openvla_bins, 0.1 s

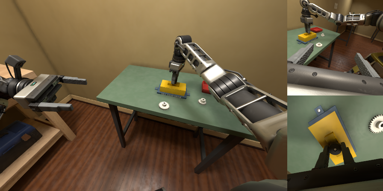R 185 -91 626, 0 76 65, -56 54 -63, 31. L -215 -8 332, 99 7 15, 7 68 -73, 110. Camera 423, 0 -76 -65

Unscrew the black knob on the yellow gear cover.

128 128 128 128 96 101 0 128 128 128 128 128 128 255
